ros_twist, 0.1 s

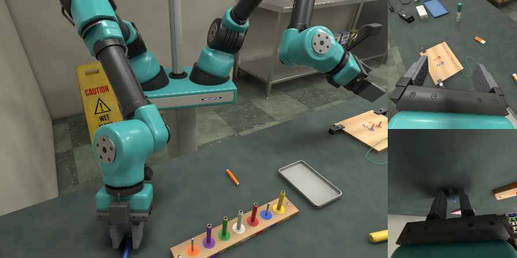R 820 -203 19, 39 -8 -92, 21 98 0, 28. L 599 428 189, 23 85 -48, 93 -34 -14, 94. Camera 1130 -121 485, -80 13 -58, 17 98 -1

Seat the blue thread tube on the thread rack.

right_twist: {linear: {x: 0.002, y: 0.001, z: -0.009}, angular: {x: 0.00, y: 0.00, z: 0.00}}
right_gripper: {position: 0.028}
left_twist: {linear: {x: 0.000, y: 0.000, z: 0.000}, angular: {x: 0.00, y: 0.00, z: 0.00}}
left_gripper: {position: 0.094}
